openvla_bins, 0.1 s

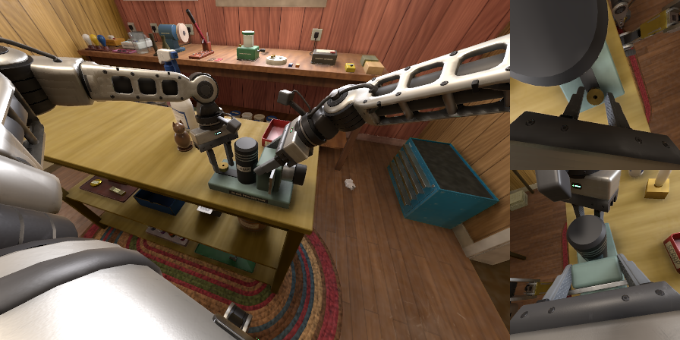R 25 -29 436, -65 37 66, 30 -67 68, 79. L -93 -15 503, 12 81 57, -80 42 -42, 38. Base. Head 27 45. Camera 1297, 0 -71 -71

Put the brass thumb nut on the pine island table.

128 128 128 128 128 128 167 128 128 128 128 140 140 88 128 128 128 128 128
